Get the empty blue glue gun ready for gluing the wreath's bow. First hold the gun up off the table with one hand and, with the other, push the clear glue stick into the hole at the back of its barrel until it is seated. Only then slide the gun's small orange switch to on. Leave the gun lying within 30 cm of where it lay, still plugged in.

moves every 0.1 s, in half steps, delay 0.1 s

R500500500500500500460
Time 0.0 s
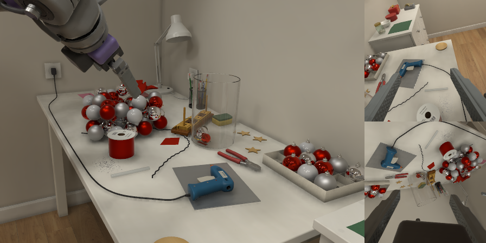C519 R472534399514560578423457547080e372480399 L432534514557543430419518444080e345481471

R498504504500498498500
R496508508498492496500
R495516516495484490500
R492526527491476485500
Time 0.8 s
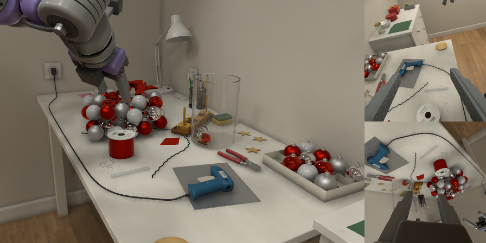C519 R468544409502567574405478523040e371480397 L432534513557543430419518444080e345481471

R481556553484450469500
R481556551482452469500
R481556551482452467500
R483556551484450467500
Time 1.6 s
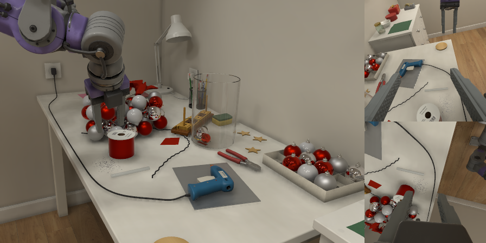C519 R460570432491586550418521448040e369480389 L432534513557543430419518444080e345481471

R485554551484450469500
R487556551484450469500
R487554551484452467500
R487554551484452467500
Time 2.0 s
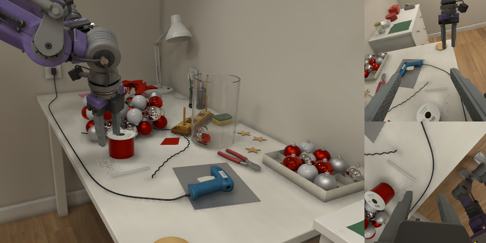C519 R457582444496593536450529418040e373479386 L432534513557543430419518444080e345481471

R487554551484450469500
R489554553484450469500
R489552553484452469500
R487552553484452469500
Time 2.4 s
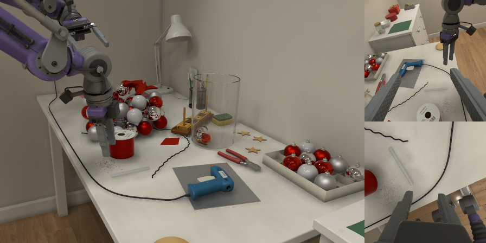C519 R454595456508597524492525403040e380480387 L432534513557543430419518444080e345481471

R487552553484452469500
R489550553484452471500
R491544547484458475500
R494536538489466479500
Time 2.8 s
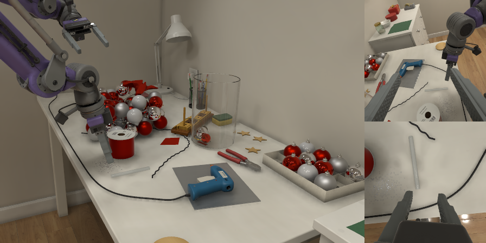C519 R451606467523596518532510406040e390481395 L432534513557543430419518444080e345481471

R496526528493474484500
R495516516495484490500
R496508508498492494500
hold
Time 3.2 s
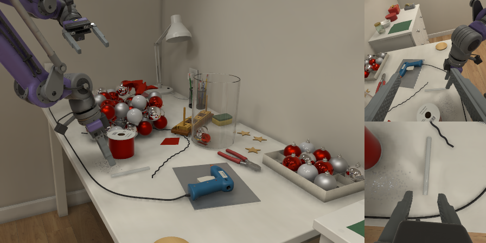C519 R450611473531594517548500412040e395483403 L432534514557543430419518444080e345481471

hold
R502502500
R506508502
R510518503
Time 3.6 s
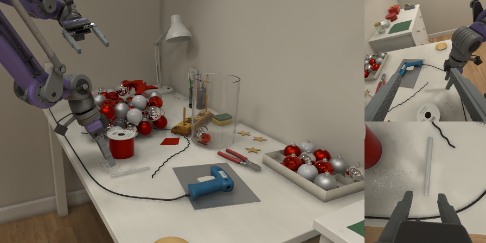C519 R450612473531593518549500413040e395484404 L432534513557543430419518444080e345481471

R516530505
R520538507
R518536507
R512528505
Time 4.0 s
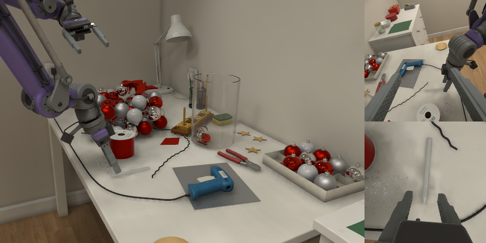C519 R454619474531593518549500413040e400487410 L432534514557543430419518444080e345481471

R508522504
R504516504
R502510502
R502506502
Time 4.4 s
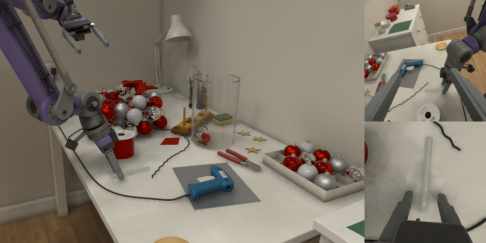C519 R456623475531593518549500413040e404490415 L432534514557543430419518444080e345481471

R502504502
hold
hold
R500502500
R500504500
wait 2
R500502500500500500460
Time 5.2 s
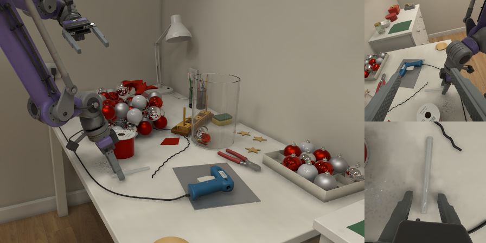C519 R456624475531593518549500413040e405490416 L432534513557543430419518444080e345481471

R500500500
hold
hold
hold
hold
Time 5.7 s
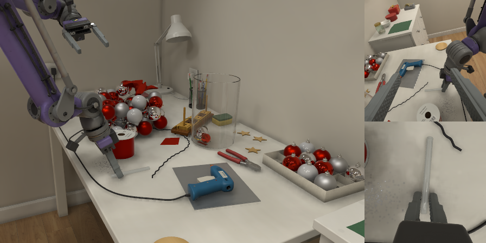C519 R456624475531593517549500413010e405490416 L432534513557543430419518444080e345481471

hold
hold
R500486500 L510508495502500502473
R502472498 L522516493504502502500
R509460489500496500500 L539530486508502504500
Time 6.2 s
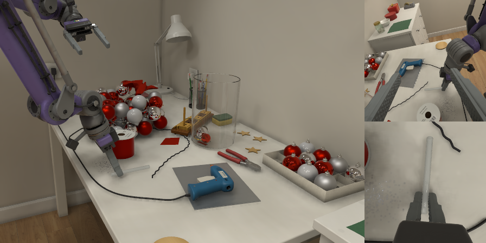C519 R456622475531593517549500413010e404490415 L433536513557544430419518445080e345481471

R523452479498490498500 L557544479512502507500
R540456464498480496500 L569552474516504507500
R555464449498472494500 L574558471518504507500
R566472440496470492500 L576560471519502509500
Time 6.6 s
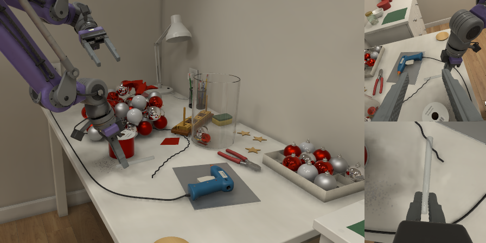C519 R463612469530593520558498419010e399485406 L446546508553553434416520449053e348482474

R570476436496468492500 L576558471517502509500
R570478434496466492500 L577558473517502509500
R572478432496466492500 L577558473519504509500
R572478432496466492500 L578558471519504509500
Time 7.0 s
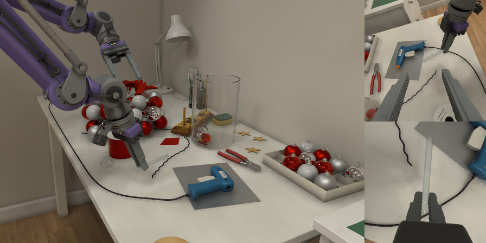C519 R480606453529592525579492439010e398483398 L466561501546567441413520455053e358485479

R570478434496464492500 L578558471519502509500
R570478434496464492500 L577558473518502507500
R570478434496466492500 L577558473518504507500
R570478434494466492500 L577558473517504509500
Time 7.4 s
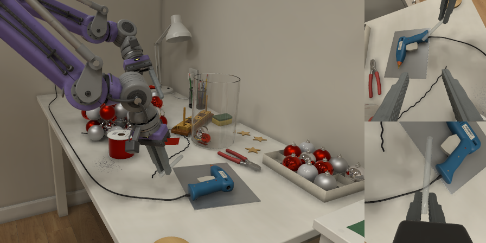C519 R494601439527592530590487459010e400484396 L481572495541576449411520460053e368489482

R570478434494466492500 L577558473517502509500
R564480438496468494500 L577558473518502507500
R557482444498472494500 L576556471518504507500
R542488459498480496500 L576556471519504509500
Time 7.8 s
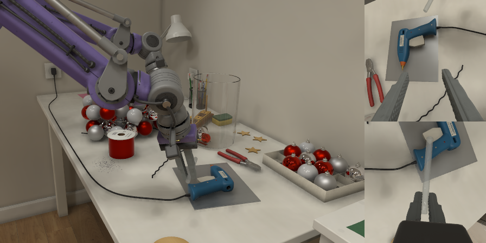C519 R509597425523591533597481484010e407486395 L499585489534584458408519465053e382499483

R525494476498488498500 L577558473519504509500
R511496489498494498500 L577556473516504507500
L575556473516504507500
L571552476516502507500
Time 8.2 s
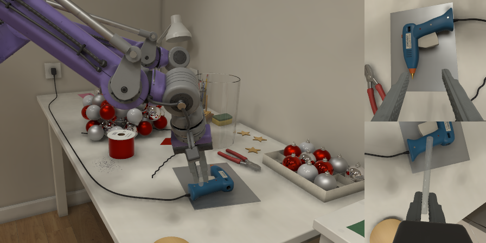C519 R514595421522592534598479492010e412488393 L516598483526591469406517470053e398514481

L563546478514502507500
L543532483510502503500
L525520490506502502500
L512508497
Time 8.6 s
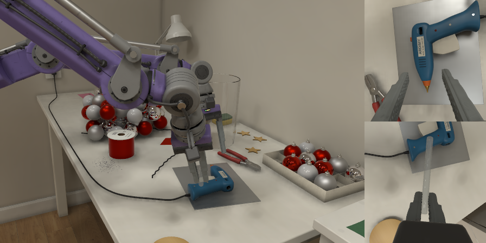C519 R514595421522592534598479492010e411488394 L528607479522595477405515474053e411534477

hold
hold
hold
L502512498
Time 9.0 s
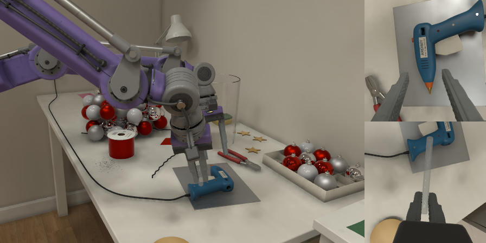C519 R514595421522592534598479492010e411488394 L528608478521595478405515474053e413538476

L504526496
L508540492
L509548489
L509546489
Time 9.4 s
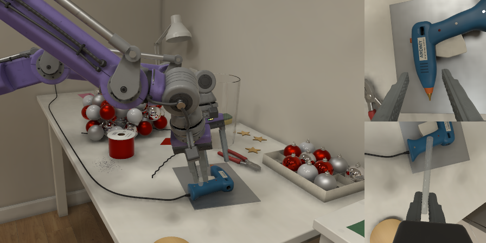C519 R513595421522592534598479492010e411488394 L530614477521595478405515474053e414541476

L509538491
L506524494
L502512496
L502506498
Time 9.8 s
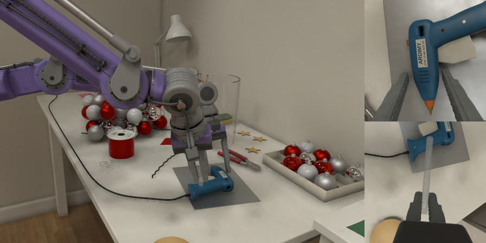C519 R514595421522592534598479492010e411488394 L531622475521595478405515474053e415548475

hold
L500500500
hold
L500500500500502500460
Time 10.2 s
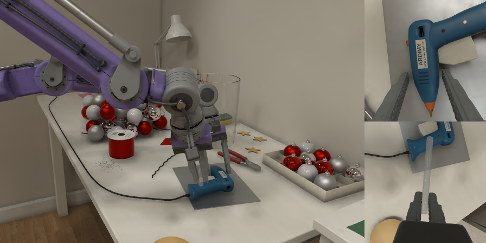C519 R514595421522592534598479492010e411488394 L531622475521595478405515474053e416549475

L500500500500502500460
L500500500500500500460
L500500500500500500490
L500500500502500500490
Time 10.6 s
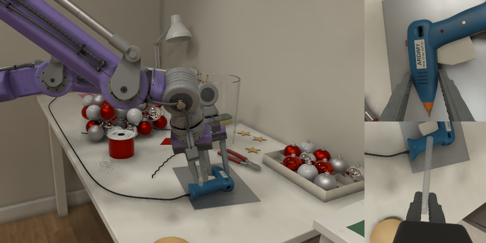C519 R514595421522592534598479492010e411488394 L531622475521595478404515475041e416550475

L500500500502500498490
hold
hold
hold
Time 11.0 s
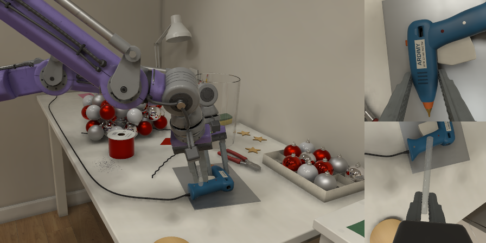C519 R513595421522592534598479492010e411488394 L531622475521595478405515475041e416549475

hold
L498496500
L496488500
L492476500500502500500
L488464503500504500500
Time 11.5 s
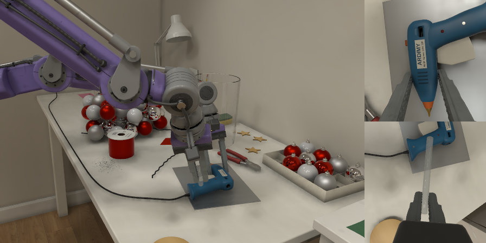C519 R514595421522592534598479492010e411488394 L531620475521595478404516475040e415546475

L480454507502510498490
L475446512502516496490
L469440516502524494490
R500500502 L465438518502528494500
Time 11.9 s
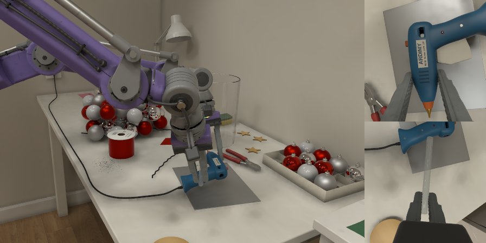C519 R514595421522592534598479492010e411488394 L526610477521595477403518484038e412535476

R500500508 L467444518502526496500
R501500514 L473454518500522496500
R501500522 L481468511500516498500
R502500528 L488480507500510500500
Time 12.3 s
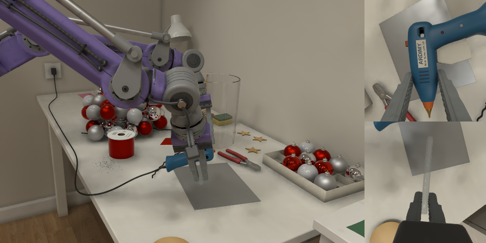C519 R514595423522592534598479492010e412488394 L519598481520594474402522503038e406524478

R504500526 L494490502500504500500
R503500524
R501498516 L500498500
R501498510
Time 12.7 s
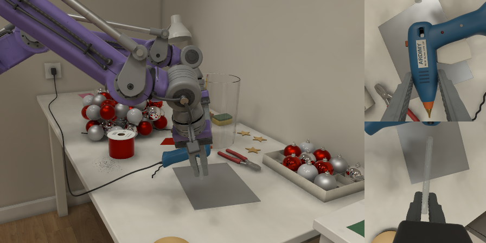C519 R514595429522592534598479492010e412488395 L518597481520595474403522506038e404522478

hold
hold
hold
hold
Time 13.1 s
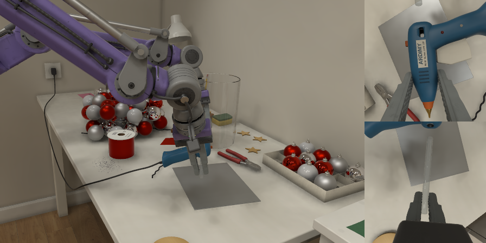C519 R514595429522592534598479492010e412488395 L518597481520595474403522506038e405522478

hold
hold
hold
hold
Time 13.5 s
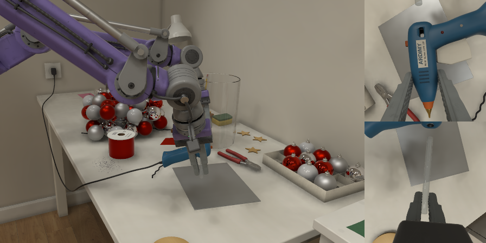C519 R514595429522592534598479492010e412488395 L518597481520595474403522506038e405522478

hold
hold
hold
hold
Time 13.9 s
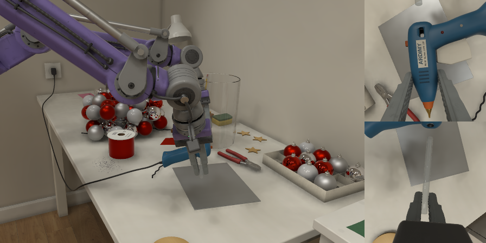C519 R514595429522592534598479492010e412488395 L518597481520595474403522506038e405522478

hold
hold
hold
hold
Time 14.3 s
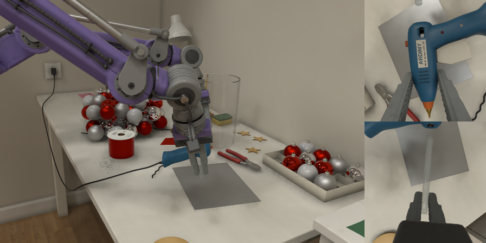C519 R514595429522592534598479492010e412488395 L518597481520595474403522506038e405522478

hold
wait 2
E499500
E484500
E456500
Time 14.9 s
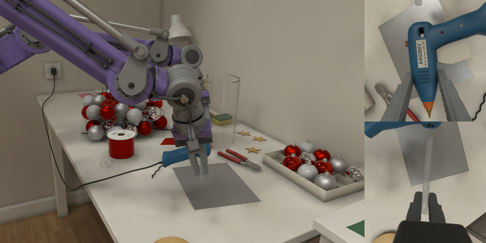C519 R514595429522592534598479492010e412488395 L518597481520595474403522506038e405522478

E426500
E408500
E411500
E435500
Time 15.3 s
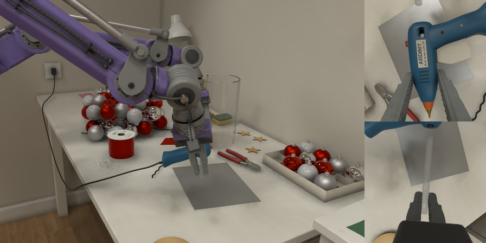C519 R514595429522592534598479492010e412488395 L518597481520595474403522506038e405522478

hold
hold
hold
hold
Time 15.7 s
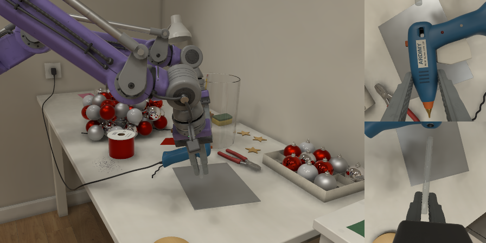C519 R514595429522592534598479492010e412488395 L518597481520595474403522506038e405522478

hold
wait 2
R499504503502500499500
R501506506504498500500
R504508510504498500500
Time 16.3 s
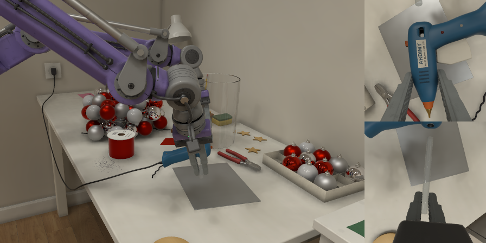C519 R514596430522591534597479492010e412488395 L518597481520595474403522506038e405522478

R505512511506496499500
R507514515507496500500
R506514513507496500500
R504512514507496500500
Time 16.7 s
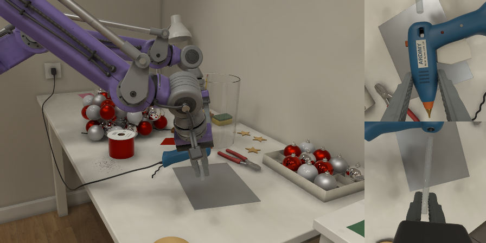C519 R515598432522590539598479493010e415490396 L518597481520595474403522506038e405522478

R504508514504498500500
R503504512
R501502513502500499500
R500500512
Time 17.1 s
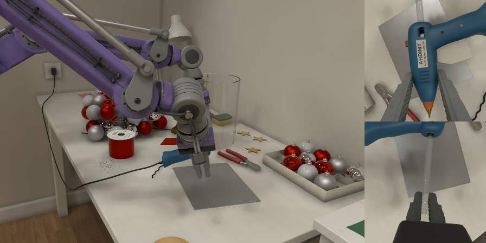C519 R516600435521588542598479494010e418491396 L518597481520595474403522506038e405522478

R501498509
R501498509
hold
R499500503
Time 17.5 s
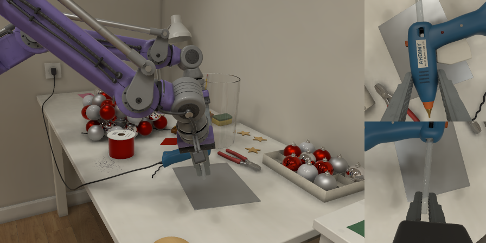C519 R516600437521588543598479494010e418491397 L518597481520595474403522506038e405522478

hold
hold
hold
R500500504
R500498512
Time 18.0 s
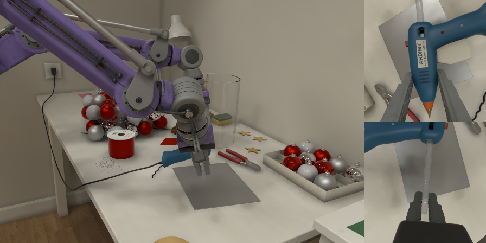C519 R516600438521588543598479494010e418491397 L518597481520595474403522506038e405522478

R501498521
R501498528
R501496532
R501496532
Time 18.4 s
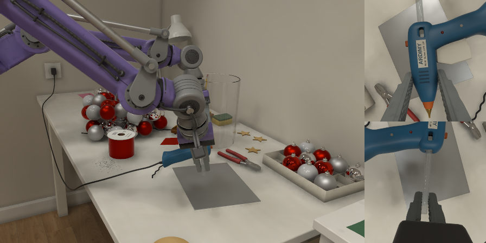C519 R517599443521588543598479494010e418492398 L518597481520595474403522506038e405522478

R501498532
R501496532
R500496535
R500496535
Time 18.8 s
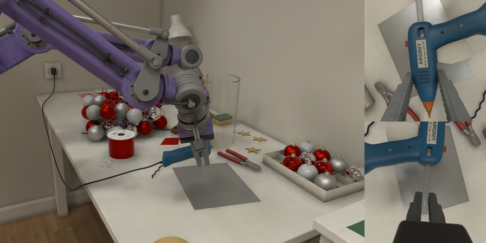C519 R517599449521588542598479494010e418492400 L518597483520595475403522506038e404522478

R501498532
R500498523
R501498513
hold
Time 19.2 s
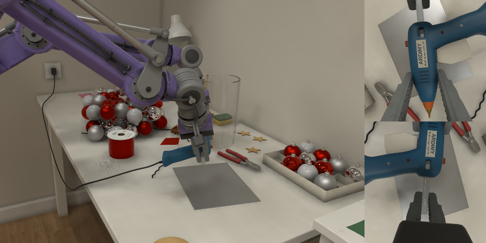C519 R517598454521588542598479494010e419493401 L518596482520595475403522506038e404522479

hold
hold
R499500503503500501512
hold
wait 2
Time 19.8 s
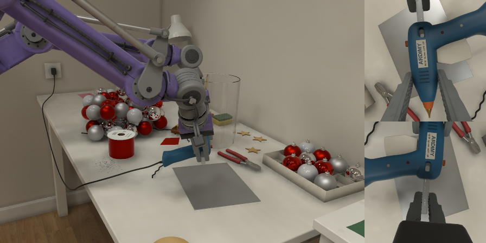C519 R517598454521588543598479494012e419493402 L518596482520595475403522506038e404522478

hold
R500500500
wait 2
R497492499
R497482499500500500478
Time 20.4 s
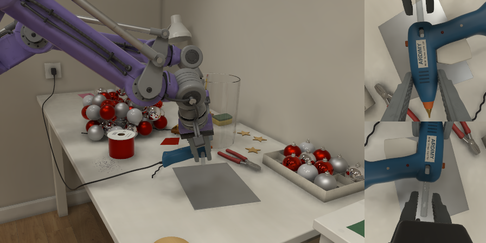C519 R517598455521588543598479494022e419493402 L518597481520595474403522506038e405522478

R505476501
R516474504503498501500
R531482509506498499500
R542492514508498498500
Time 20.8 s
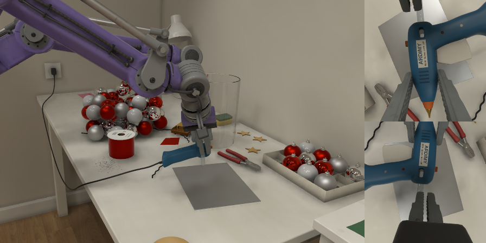C519 R519593455520587544598480495000e418492401 L518597481520595474403522506038e405522478

R534506521506498499500
R519516524
R505518523503500501500
R496516521
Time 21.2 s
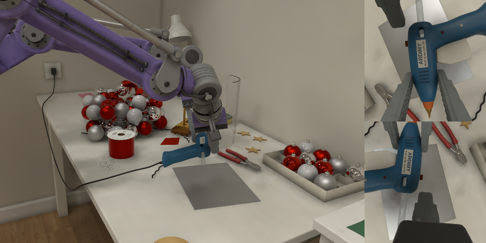C519 R525595460521585548598479495000e424496403 L518597481520595474403522506038e405522478

R495510519
R496504516
R498500515
R498498515
